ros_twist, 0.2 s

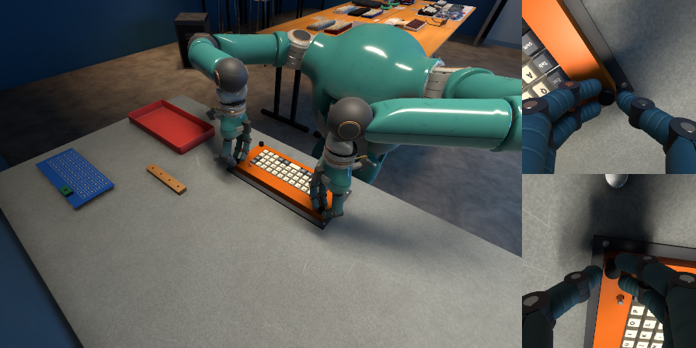R 519 -135 47, 0 -1 -100, -98 -20 0, 12, tips 0 -15 146, 12 14 146, -12 16 147. L 513 140 47, 0 0 -100, 55 83 0, 13, tips 0 16 146, 12 -15 147, -12 -15 147. Base. Camera 887 257 501, -56 -46 -69, -64 76 1

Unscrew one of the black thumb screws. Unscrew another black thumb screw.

right_twist: {linear: {x: -0.002, y: -0.003, z: 0.001}, angular: {x: 0.02, y: -0.03, z: -2.20}}
right_gripper: {position: 0.015}
right_thumb: {thumb_x: 0.000, thumb_y: 0.000, thumb_z: 0.000}
right_index: {index_x: 0.000, index_y: 0.005, index_z: 0.000}
right_middle: {middle_x: 0.000, middle_y: 0.000, middle_z: 0.000}
left_twist: {linear: {x: 0.006, y: -0.010, z: -0.001}, angular: {x: 0.00, y: 0.00, z: -2.22}}
left_gripper: {position: 0.016}
left_thumb: {thumb_x: 0.000, thumb_y: 0.000, thumb_z: 0.000}
left_index: {index_x: 0.000, index_y: 0.006, index_z: 0.000}
left_middle: {middle_x: 0.000, middle_y: 0.000, middle_z: 0.000}
cmd_vel: {linear: {x: 0.000, y: 0.000}, angular: {z: 0.00}}
